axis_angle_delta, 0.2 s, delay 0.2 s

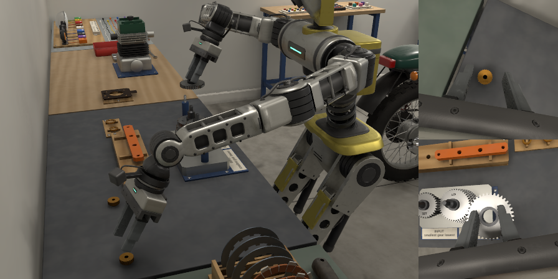R 398 -140 206, 49 10 -87, 19 -98 0, 30. L 683 443 64, 49 10 -87, 20 -98 0, 48. Base. Camera 710 1248 648, -23 -88 -42, -97 26 -1

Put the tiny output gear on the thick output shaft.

right position: 1.5 8.4 -0.8; rotation: 0.03 -0.01 -1.00 8.6; gripper: 2.0
left position: 0.0 0.0 0.0
